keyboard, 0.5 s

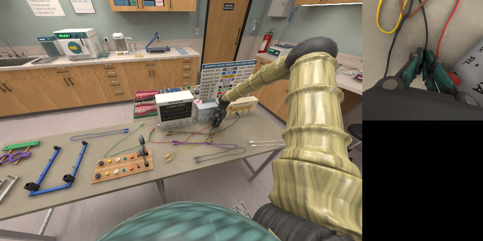R 288 694 722, -10 99 -7, -59 0 81, 11. Base. Head -16 42. Camera 1515, 0 67 74, 100 0 0

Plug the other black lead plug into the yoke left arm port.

> d1 r48 s3 q3 x11
